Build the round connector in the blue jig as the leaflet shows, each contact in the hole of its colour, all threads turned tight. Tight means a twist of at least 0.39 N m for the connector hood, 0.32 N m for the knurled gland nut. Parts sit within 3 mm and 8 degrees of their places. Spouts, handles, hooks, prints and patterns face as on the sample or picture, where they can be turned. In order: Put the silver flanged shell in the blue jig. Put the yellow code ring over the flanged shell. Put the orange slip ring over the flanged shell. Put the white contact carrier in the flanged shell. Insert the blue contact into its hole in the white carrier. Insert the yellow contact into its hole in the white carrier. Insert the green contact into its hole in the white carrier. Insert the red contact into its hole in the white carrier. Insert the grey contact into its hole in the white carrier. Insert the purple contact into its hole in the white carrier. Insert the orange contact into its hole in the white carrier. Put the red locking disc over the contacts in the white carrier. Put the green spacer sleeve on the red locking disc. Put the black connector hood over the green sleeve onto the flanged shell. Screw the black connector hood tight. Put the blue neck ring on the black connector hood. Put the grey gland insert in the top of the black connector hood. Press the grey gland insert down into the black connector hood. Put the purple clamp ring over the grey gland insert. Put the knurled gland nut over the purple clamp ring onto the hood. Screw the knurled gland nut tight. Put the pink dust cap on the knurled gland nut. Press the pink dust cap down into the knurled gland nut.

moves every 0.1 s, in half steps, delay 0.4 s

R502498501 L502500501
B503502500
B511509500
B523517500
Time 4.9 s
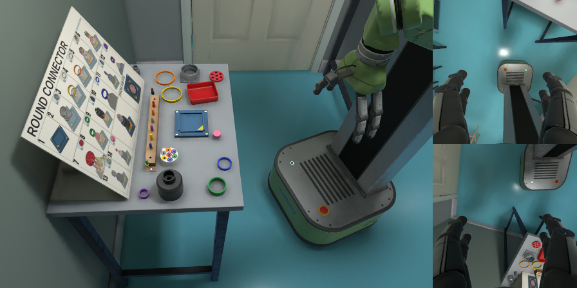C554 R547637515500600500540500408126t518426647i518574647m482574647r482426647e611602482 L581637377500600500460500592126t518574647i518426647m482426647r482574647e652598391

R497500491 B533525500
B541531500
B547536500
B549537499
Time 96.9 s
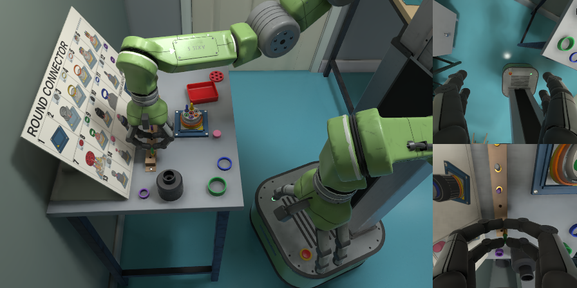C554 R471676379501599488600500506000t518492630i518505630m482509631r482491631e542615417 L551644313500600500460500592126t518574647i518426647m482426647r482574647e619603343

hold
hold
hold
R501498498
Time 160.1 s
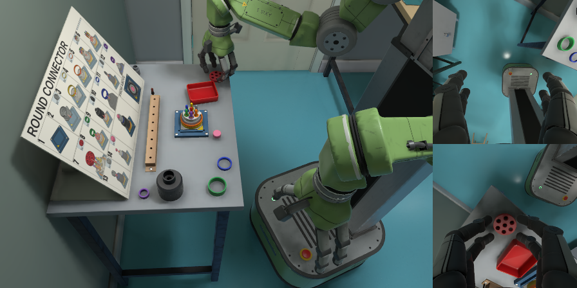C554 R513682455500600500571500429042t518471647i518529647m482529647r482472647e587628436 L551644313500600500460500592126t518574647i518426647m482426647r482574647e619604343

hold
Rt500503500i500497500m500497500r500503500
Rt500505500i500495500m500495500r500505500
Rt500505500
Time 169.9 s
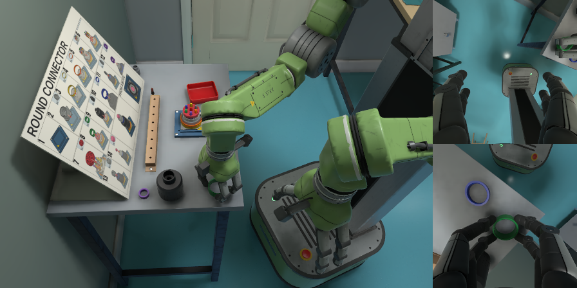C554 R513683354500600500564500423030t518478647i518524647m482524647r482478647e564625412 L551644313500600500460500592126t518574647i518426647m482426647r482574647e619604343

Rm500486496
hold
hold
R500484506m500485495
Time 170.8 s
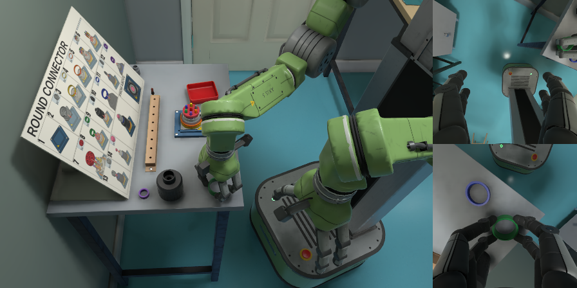C554 R513682355500600500564500423026t519480646i518522646m482522647r482479646e564625412 L551644312500600500460500592126t518574647i518426647m482426647r482574647e619604343

R464462604502502501500
R465462602
R465464600
R467468601
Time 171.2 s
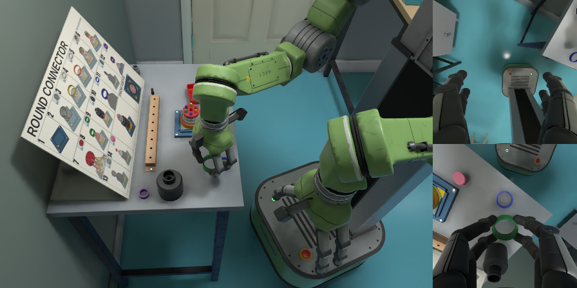C554 R508672368500600499564499423026t519480646i518522646m482522646r482479646e565626418 L551644312500600500460500592126t518574647i518426647m482426647r482574647e619604343

R470478591502502501500
R476492574
R484508549
R492520525
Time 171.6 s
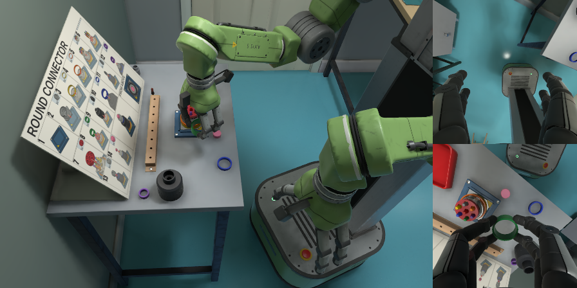C554 R501664389500600499563499423026t518480646i518522646m482522646r482479646e566625425 L551644313500600500460500592126t518574647i518426647m482426647r482574647e619604343

R499516508
hold
R502500501
hold
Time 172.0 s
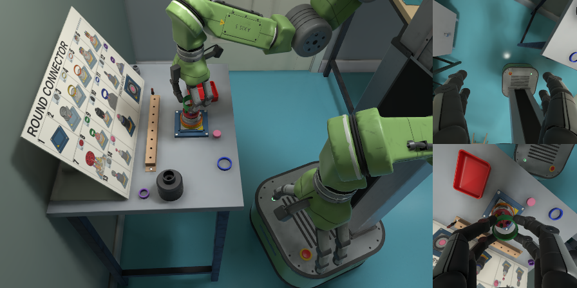C554 R495663405500600499563499422026t518480646i518522646m482522646r482479646e565624429 L551644313500600500460500592126t518574647i518426647m482426647r482574647e619604343

hold
hold
R502502501
R502508501
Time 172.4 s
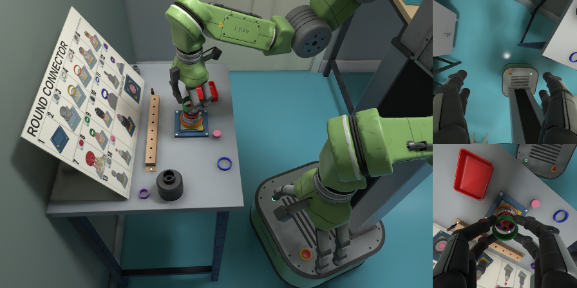C554 R495665406500600500563500422026t518480646i518522646m482522646r482479646e565625429 L551644313500600500460500592126t518574647i518426647m482426647r482574647e619604343

R501512498
R503514499
R502512501
R502510501
hold
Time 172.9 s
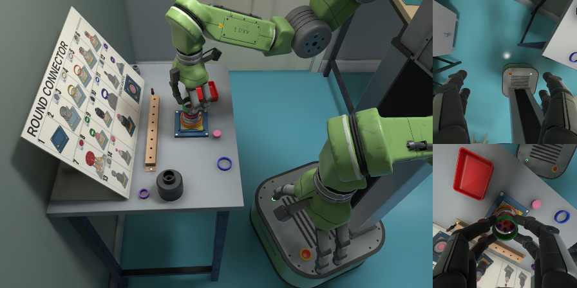C554 R495666406500600500563500422026t518480646i518522646m482522646r482479646e565625429 L551644313500600500460500592126t518574647i518426647m482426647r482574647e619604343

hold
hold
Rt500509497i500488497m500487496r500512496
R502500501t500503499i500496499m500496499r500504499
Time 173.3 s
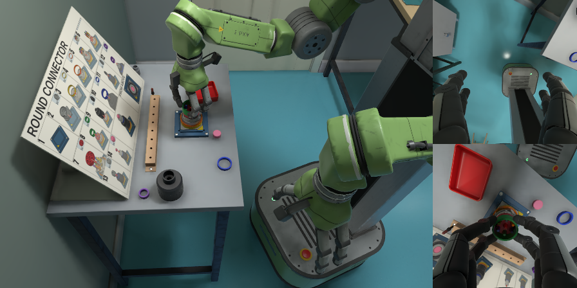C554 R495669406499600500563500422026t518480646i518522646m482522646r482479646e566626429 L551644313500600500460500592126t518574647i518426647m482426647r482574647e619604343

Rt500499500i500501500m500501500r500499500
Rt500499500i500501500m500501500r500499500
R502498501t500498500i500501500m500502500r500498500
R502492501501498498500t500498500i500502500m500502500r500498500
R501482496500488500500t500493500i500506500m500505500r500494500
R499472485500474500500t500488500i500512500m500511500r500489500
R494468454500462500500t500486500i500513500m500512500r500487500
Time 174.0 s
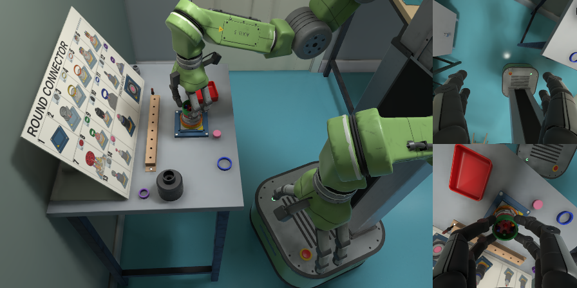C554 R495669406499600500563500422030t519478646i518524646m482524647r482477646e566626429 L551644313500600500460500592126t518574647i518426647m482426647r482574647e619604343

R487470424500454500500i500509500
R482480406500450500500
R481488397500448500500
R482492395500448500500
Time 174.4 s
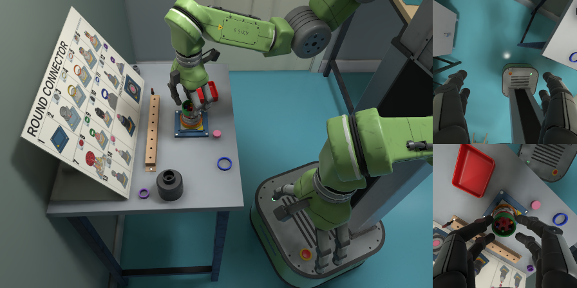C554 R494665405500600500570500428042t519471647i518529646m482529647r482471646e564624429 L551644313500600500460500592126t518574647i518426647m482426647r482574647e619604343

R483492398497450501500
R483492398497450501500
R482494400497448501500
R484504413497448501500
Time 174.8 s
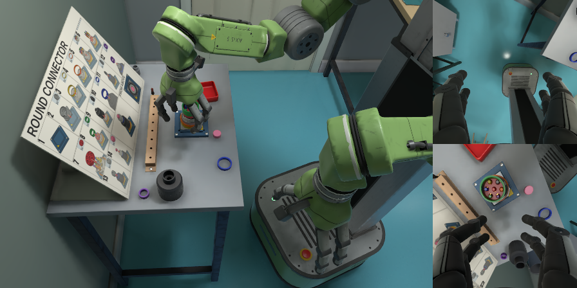C554 R491661386500600501591500458060t519462647i518537646m482537647r482462646e556619420 L551644313500600500460500592126t518574647i518426647m482426647r482574647e619604343

R489516431497450501500
R493524458497458501500
R497524484497468501500
R501516498497482501500
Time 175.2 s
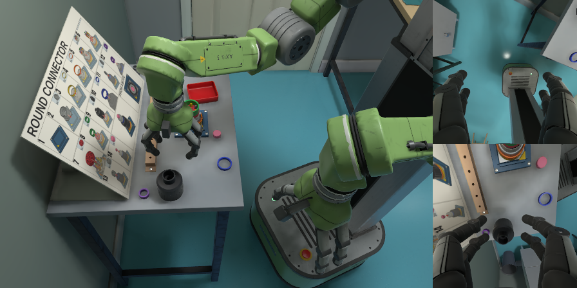C554 R486660363500600501600500496060t519462647i518538646m482538647r482462646e547613407 L551644313500600500460500592126t518574647i518426647m482426647r482574647e619604343

hold
R501502503
R501500503
hold
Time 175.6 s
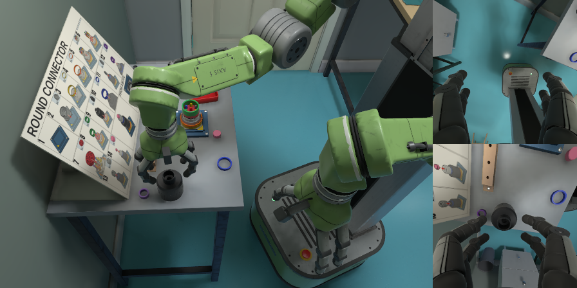C554 R484664353500600501596499527060t519462647i518538646m482538647r482462646e544609401 L551644312500600500460500592126t518574647i518426647m482426647r482574647e619604343

hold
hold
R501514503
R502530501
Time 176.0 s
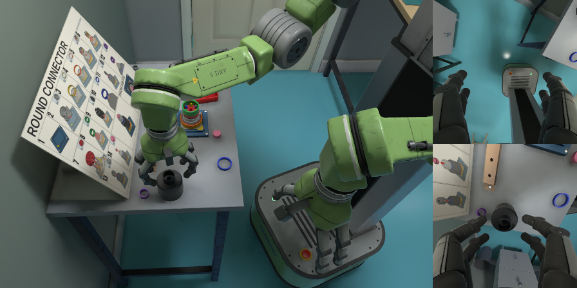C554 R484665353500600500596500530060t519462647i518538646m482538647r482462646e544610402 L551644313500600500460500592126t518574647i518426647m482426647r482574647e619604343

R502540501
R500542500
R500540500
R502530501
R503516503
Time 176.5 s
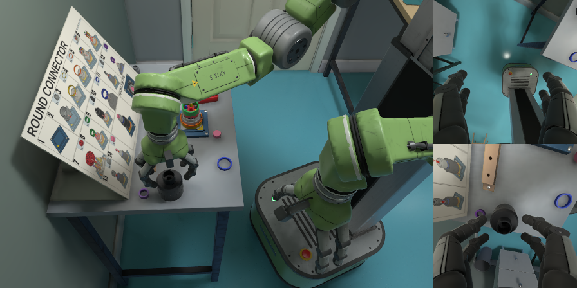C554 R484669353500600500596500529060t519462647i518538646m482538647r482462646e544610402 L551644313500600500460500592126t518574647i518426647m482426647r482574647e619604343

R503506503
hold
hold
hold
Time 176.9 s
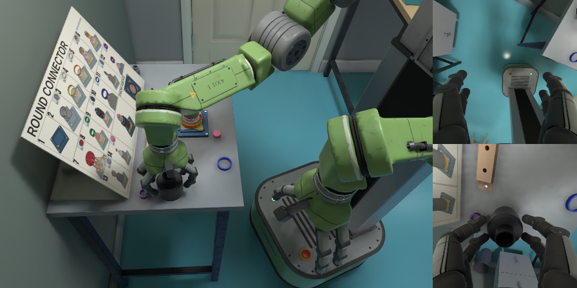C554 R484677352500600500596500529060t519462647i518538646m482538647r482462646e544611401 L551644312500600500460500592126t518574647i518426647m482426647r482574647e619604343

Rt500505500i500495500m500495500r500505500
hold
Rt500505500m500495500
Rt500505500i500495500m500495500r500505500
Rt500505500i500495500m500495500r500505500
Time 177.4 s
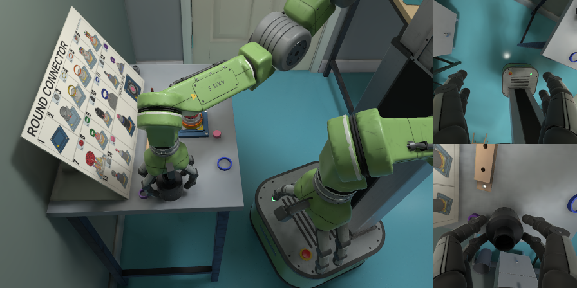C554 R484678353500600500596500529060t519462647i518538646m482538647r482462646e544612402 L551644313500600500460500592126t518574647i518426647m482426647r482574647e619604343

Rt499500500i500500501m500499500
Rt500505499i500492499m500492499r500507499
Rt500516496i500478494m500477494r500521495
Rt500525492i500465487m500464487r500533488
Rt500527491i500464485m500463485r500536486
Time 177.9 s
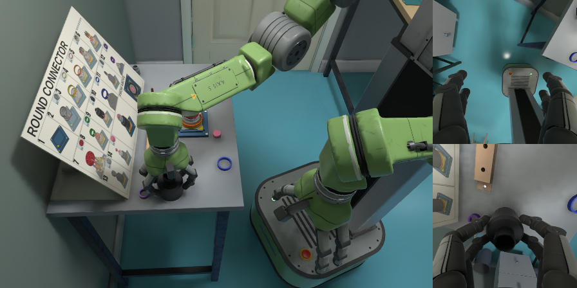C554 R484678353500600500596500529049t519467647i518533647m482533647r482468647e544612402 L551644313500600500460500592126t518574647i518426647m482426647r482574647e619604343

Ri500465486
Rt499525491m500465486
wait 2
R502482507500480500500
R503466516500458500500
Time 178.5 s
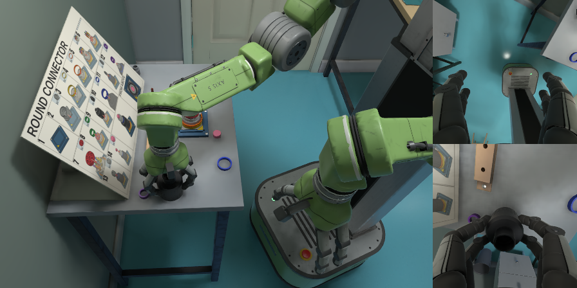C554 R484678353500600500596500529045t519469646i518530646m482530646r482470646e544612402 L551644313500600500460500592126t518574647i518426647m482426647r482574647e619604343

R509452543500438500500
R516446573500426500500
R520448595500420500500
R522456602502420501500
R523460604503420499500
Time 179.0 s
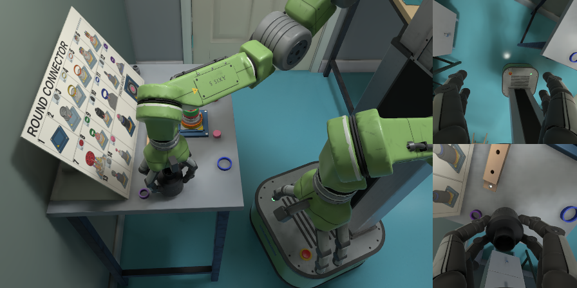C554 R485674355500600500587500549045t519469646i518530646m482530646r482470646e545612403 L551644312500600500460500592126t518574647i518426647m482426647r482574647e619604343

R523460604503420499500
R520460605503420499500
R521462604503420499500
R520474593503418499500
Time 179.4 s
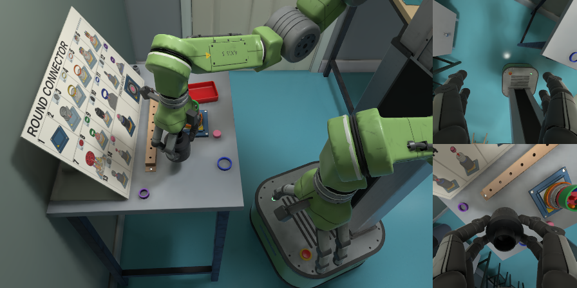C554 R489663375499600499545501589045t519469646i518530646m482530646r482470646e552616414 L552644313500600500460500592126t518574647i518426647m482426647r482574647e619604343

R517490577503420499500
R512508548503434499500
R505518525502448501500
R501516509500470500500
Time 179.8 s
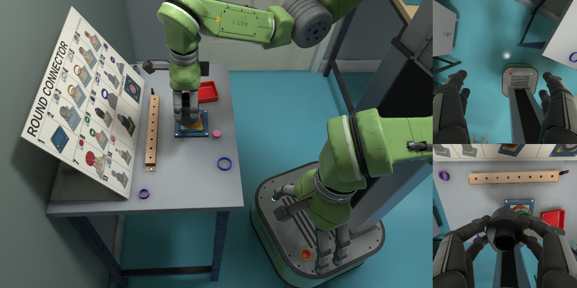C554 R493655397499600499487501599045t519469646i518530646m482530646r482470646e561614425 L551644313500600500460500592126t518574647i518426647m482426647r482574647e619604343

hold
hold
hold
hold
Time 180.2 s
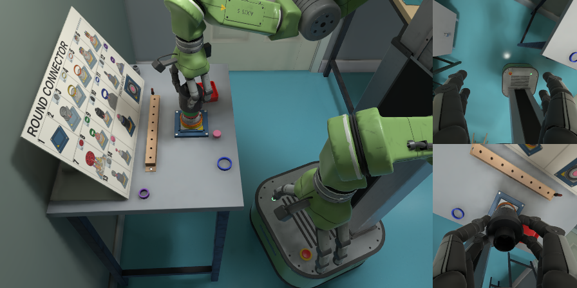C554 R495657406500600500445500583045t519469646i518530646m482530646r482470646e566612429 L551644313500600500460500592126t518574647i518426647m482426647r482574647e619604343

R502502501
R499510502
R499522502
R502532501
R502536501
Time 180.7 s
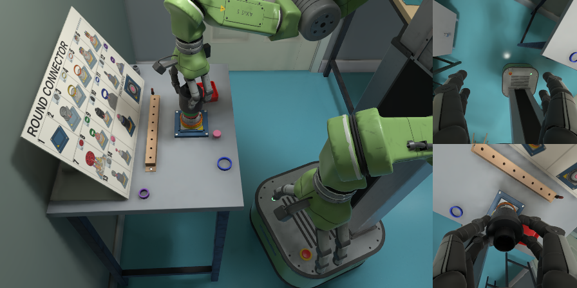C554 R495657406500600500444500583045t519469646i518530646m482530646r482470646e566612430 L551644313500600500460500592126t518574647i518426647m482426647r482574647e619604343

R502534501
R502530501
R502524501
R502512501
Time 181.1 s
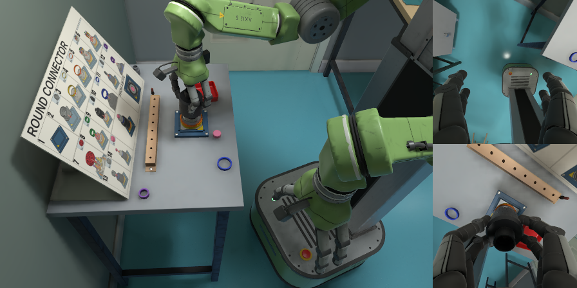C554 R495663406500600500444500583045t519469646i518530646m482530646r482470646e567614430 L551644313500600500460500592126t518574647i518426647m482426647r482574647e619604343

hold
hold
R502502501500516500500t499521493i500469489m500469489r500530489
R502502501500538500500t499519495i501472491m501472491r501527491
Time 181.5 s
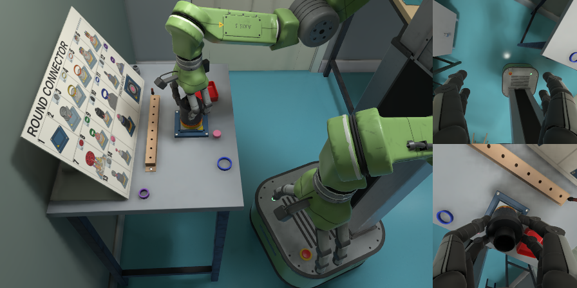C554 R495669406500600500444500583045t519470646i518530646m482530646r482470646e567617430 L551644313500600500460500592126t518574647i518426647m482426647r482574647e619604343

R502502501500570500500t499517495i501475492m501475492r501525492
R502502501500600500500t499516496i501476493m501476493r501524493
R502502501500614500500t499515496i501478493m501477493r501522493
R502502501500616500500i501478494m501478494r501521494
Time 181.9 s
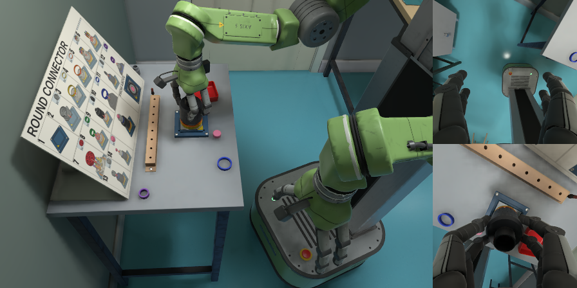C554 R495669406500600500451500587045t519469646i518530646m482530646r482470646e567617430 L551644313500600500460500592126t518574647i518426647m482426647r482574647e619604343

R504502501500618500500t500514496i501479494m501479494
R501502503500618500500r501520494
R501502503501618498500t500514497i501480495m501480495
R501502503500616500500
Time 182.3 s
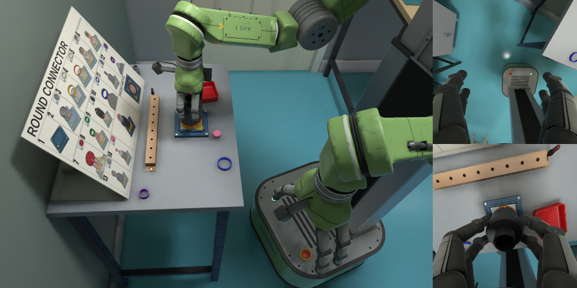C554 R495669406500600500521500598046t519469646i518530646m482531646r482470646e567619430 L551644313500600500460500592126t518574647i518426647m482426647r482574647e619604343

R502502501500616500500
R501502503500616500500m501480495r501520495
R501502503500618500500i501481495r501520495
R503502503501618498500i501481495m501480495r501520495
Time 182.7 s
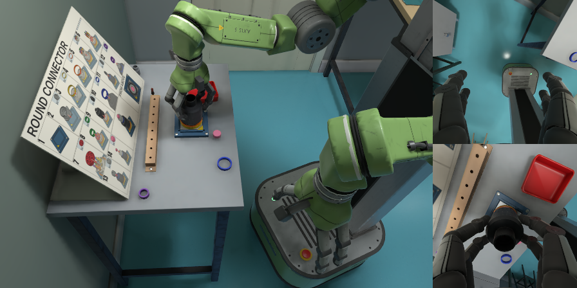C554 R495669406500600500588500547046t519469646i518531646m482531646r482469646e566622430 L552644313500600500460500592126t518574647i518426647m482426647r482574647e619604343

R503502503501616498500e500496500 Le500502500
R501502503500616500500
R502502501500616500500
R503502503500616500500
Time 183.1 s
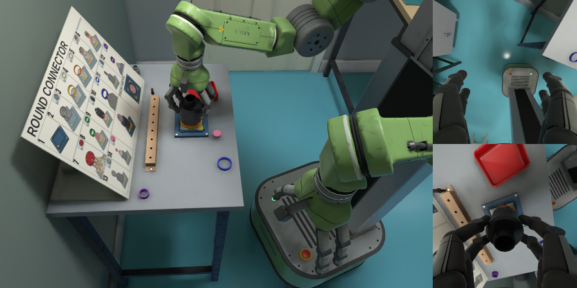C554 R495669406499600500593500464046t519469646i518531646m482531646r482469646e566624429 L551644313500600500460500592126t518574647i518426647m482426647r482574647e619604343

R503502503500616500500
R502502501500616500500
R502502501500618500500
R502502501498616499500
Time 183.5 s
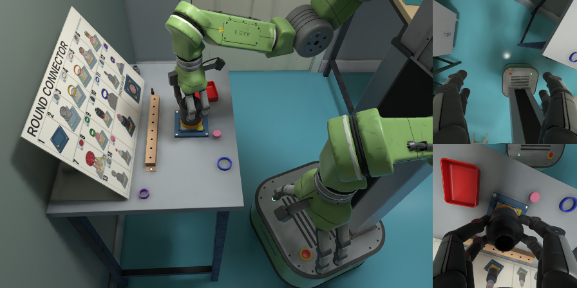C554 R495669406500600500533500406046t519469646i518531646m482531646r482469646e566624429 L552644313500600500460500592126t518574647i518426647m482426647r482574647e619604343

R501502503498616499500
R502502501500616500500
R504502501500616500500
R504502501500616500500
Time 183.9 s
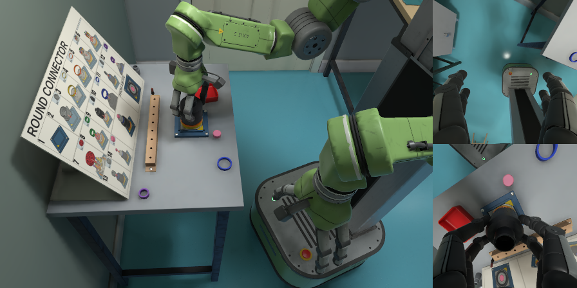C554 R495669406500600500449500414046t519469646i518531646m482531646r482469646e566626429 L551644313500600500460500592126t518574647i518426647m482426647r482574647e619604343

R502502501500616500500
R502502501500610500500
R504502501500584500500
R503502503500554500500
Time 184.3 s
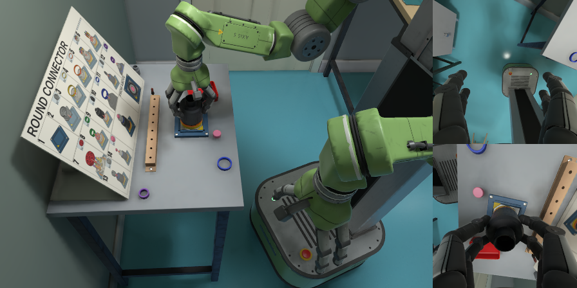C554 R495669406500600500402500482046t519469646i518531646m482531646r482469646e565627429 L551644313500600500460500592126t518574647i518426647m482426647r482574647e619604343

R502502501500526500500
hold
hold
R502498501t499510498i501485497m501485497r501515497
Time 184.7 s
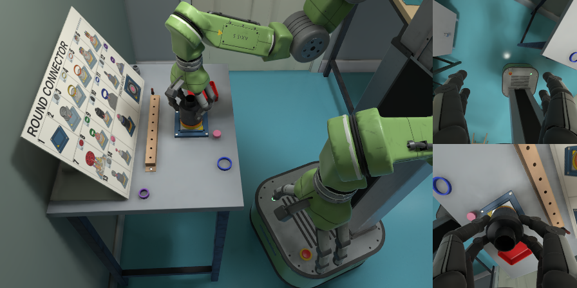C554 R495670406500600500413500550046t519469646i518531646m482531646r482469646e565628429 L551644313500600500460500592126t518574647i518426647m482426647r482574647e619604343

R502496501t500503499i500495499m500495499r500505499
Rt500499500i500501500m500501500r500499500
R502496501499494502500t500499500i500501500m500501500r500499500
R504496501499478502500t500498500i500502500m500501500r500499500
R502498501500456500500t500498500i500502500m500502500r500498500
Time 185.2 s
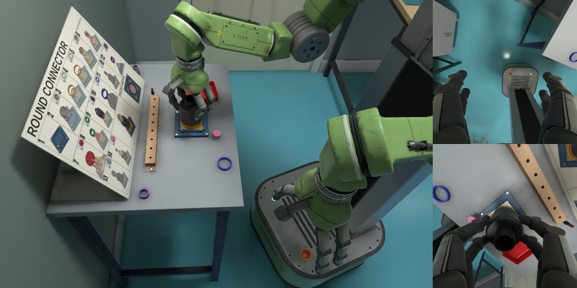C554 R495669406500600500417500556046t519469646i518531646m482531646r482469646e565628429 L551644313500600500460500592126t518574647i518426647m482426647r482574647e619604343

R502498501500424500500t500496500i500504500m500505500r500495500
R502500501500398500500i500504500m500505500r500495500
R502500501500388500500t499497500i500503500
R499498502500386500500t499499500
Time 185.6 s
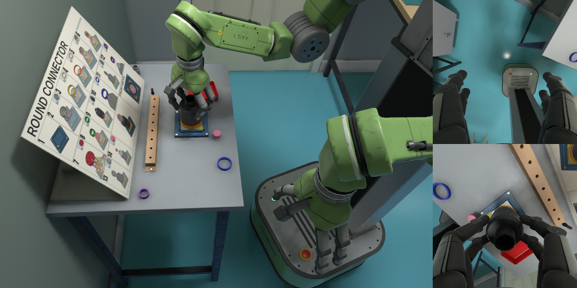C554 R495669406500600500413500550051t519466646i518533647m482533647r482467646e565628429 L551644313500600500460500592126t518574647i518426647m482426647r482574647e619604343

R501498503500386500500
R502498501500386500500
R503500499500386500500
R502500501500386500500
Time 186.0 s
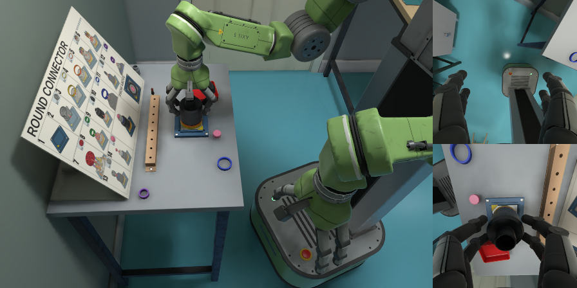C554 R495669406500600500401500484058t519463646i518537646m482537647r482463646e565627429 L551644313500600500460500592126t518574647i518426647m482426647r482574647e619604343

R502498501500384500500
R502498501500386500500
R502498501500386500500
R502500501500386500500
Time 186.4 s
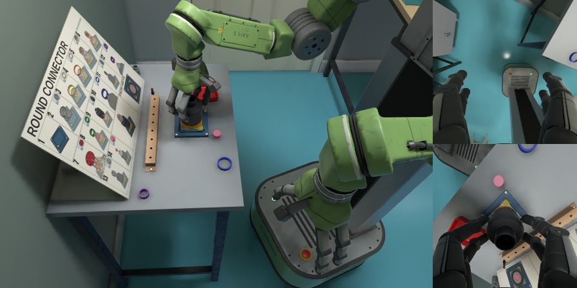C554 R495669406500600500447500415059t518462646i518537646m482538647r482462646e566626429 L551644313500600500460500592126t518574647i518426647m482426647r482574647e619604343

R502500501500386500500
R502500501499386502500
R502498501499386502500
R502498501500386500500
